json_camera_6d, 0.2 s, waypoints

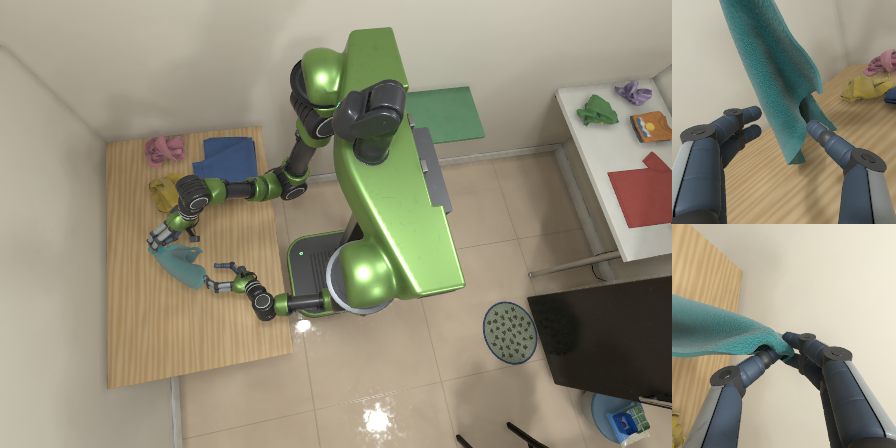R -537 65 1055, -74 66 13, -20 -4 -98, 0, tips 0 -8 145, 12 6 147, -12 4 146. L -430 172 1236, -96 -25 11, 25 -61 76, 49, tips 0 34 145, 12 -33 146, -12 -33 147. Base. Camera 1524, 9 -29 -95
{"right": {"position": [-0.537, 0.065, 1.055], "rotation": [0.641, 0.751, -0.161, -0.204, -0.035, -0.978], "gripper": 0.000, "thumb": [0.000, -0.008, 0.145], "index": [0.012, 0.006, 0.147], "middle": [-0.012, 0.004, 0.146]}, "left": {"position": [-0.430, 0.172, 1.236], "rotation": [0.127, -0.754, -0.644, 0.247, -0.605, 0.757], "gripper": 0.049, "thumb": [0.000, 0.034, 0.145], "index": [0.012, -0.033, 0.146], "middle": [-0.012, -0.033, 0.147]}, "base": [0.000, 0.000, 0.000]}

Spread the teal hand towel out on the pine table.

{"right": {"position": [-0.537, 0.065, 1.055], "rotation": [0.641, 0.751, -0.160, -0.203, -0.035, -0.979], "gripper": 0.000, "thumb": [0.000, 0.023, 0.124], "index": [0.012, -0.020, 0.132], "middle": [-0.012, -0.019, 0.132]}, "left": {"position": [-0.429, 0.146, 1.242], "rotation": [0.030, -0.626, -0.779, 0.220, -0.756, 0.616], "gripper": 0.050, "thumb": [0.000, 0.034, 0.145], "index": [0.012, -0.033, 0.146], "middle": [-0.012, -0.033, 0.147]}, "base": [0.000, 0.000, 0.000]}
